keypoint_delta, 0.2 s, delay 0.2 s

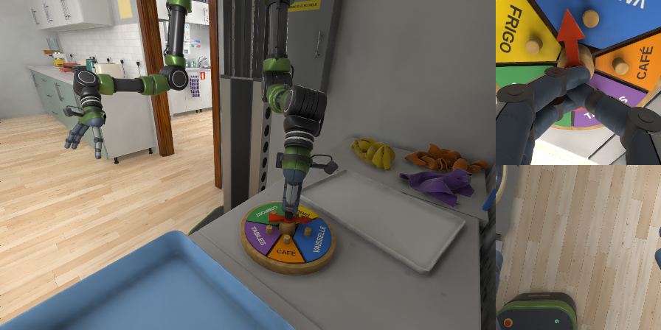R -561 322 744, -23 89 -39, -90 -5 44, 126, tips 0 -75 146, 12 74 147, -12 74 147. L 109 324 441, 0 100 0, -25 0 -97, 0, tips 0 -1 142, 12 1 145, -12 -1 144. Base. Camera 417, 1 44 90, 100 -3 0

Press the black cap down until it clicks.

R500500500 L500511500498500496501499505t500486492i500513493m500512493 B500500500
